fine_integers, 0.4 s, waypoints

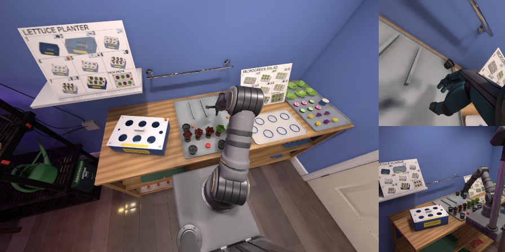R 546 -187 846, -1 1 -100, 86 -51 -1, 32, tips 13 17 104, 20 61 105, 5 61 105. Base. Head -13 55. Camera 10 142 1521, 56 -13 -82, -23 -97 0
54650,-18687,84650,-27257,-15432,37,3190,1256,1680,10443,1977,6120,10510,540,6140,10536,0,0,0,-2312,9560

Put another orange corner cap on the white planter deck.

54641,-28284,81476,-28494,-12909,30,3178,1221,1701,10419,1974,6127,10508,566,6124,10529,2,11,1,-2308,9558
